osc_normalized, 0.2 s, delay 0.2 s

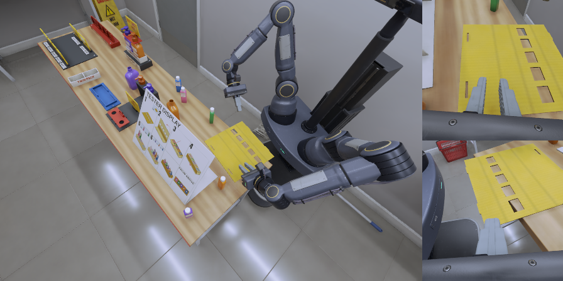R 335 -204 73, 9 81 -57, 99 -10 0, 0. L 473 93 68, 0 -82 -57, -100 0 0, 18. Base. Camera 782 329 841, -25 -46 -85, -91 41 5

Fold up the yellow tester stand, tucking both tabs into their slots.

[-0.015, 0.027, -0.220, 0.157, -0.028, 0.002, 1.00, 0.000, 0.000, -0.095, 0.000, 0.000, 0.000, 0.68, 0.000, 0.000, 0.000]
